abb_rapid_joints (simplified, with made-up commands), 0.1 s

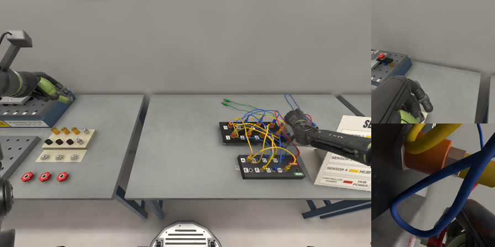R joints 74 61 -113 71 -12 -38 52, 600 -584 84, 34 -84 -42, 93 37 0, 2, tips 19 34 106, 19 57 108, 6 46 62, -10 43 55, -22 42 50. L joints 37 50 6 122 48 -110 67, 465 364 339, 30 -36 -89, -76 -65 0, 11, tips 17 -29 106, 17 -66 107, 7 -44 74, -10 -40 66, -21 -39 59. Torso joints 452. Base. Head 0 48. Camera 102 0 619, 67 0 -75, 0 -100 0
T_ROB_R: MoveAbsJ [74.3,60.6,-113.1,71.0,-12.5,-38.2,52.2], v10, fine, tool0;
T_ROB_R: g_MoveTo 2.3;
T_ROB_R: Set_thumb [18.6,34.1,106.0];
T_ROB_R: Set_index [18.7,57.2,108.3];
T_ROB_R: Set_middle [6.2,45.5,62.1];
T_ROB_R: Set_ring [-9.9,43.5,55.4];
T_ROB_R: Set_little [-22.2,41.8,50.3];
T_ROB_L: MoveAbsJ [37.3,49.8,6.5,122.1,47.6,-109.8,66.5], v10, fine, tool0;
T_ROB_L: g_MoveTo 11.1;
T_ROB_L: Set_thumb [17.2,-28.5,106.4];
T_ROB_L: Set_index [17.4,-65.6,107.4];
T_ROB_L: Set_middle [6.5,-43.6,73.8];
T_ROB_L: Set_ring [-9.9,-40.3,65.7];
T_ROB_L: Set_little [-21.1,-39.0,59.2];
Set_torso [452.1];
Set_base [0.0,0.0,0.0];
Set_head [0.0,48.1];

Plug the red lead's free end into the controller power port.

T_ROB_R: MoveAbsJ [73.5,60.2,-112.9,70.2,-13.1,-38.0,52.9], v40, fine, tool0;
T_ROB_R: g_MoveTo 0.0;
T_ROB_R: Set_thumb [18.7,41.5,102.5];
T_ROB_R: Set_index [20.5,48.8,103.7];
T_ROB_R: Set_middle [6.1,45.5,62.0];
T_ROB_R: Set_ring [-10.1,42.8,55.9];
T_ROB_R: Set_little [-21.9,41.8,50.2];
T_ROB_L: g_MoveTo 11.4;
T_ROB_L: Set_thumb [16.5,-28.6,106.0];
T_ROB_L: Set_middle [6.5,-43.6,74.0];
T_ROB_L: Set_ring [-9.9,-40.2,65.2];
T_ROB_L: Set_little [-21.6,-39.0,59.2];
Set_base [0.0,-0.1,0.0];
Set_head [-0.1,48.0];
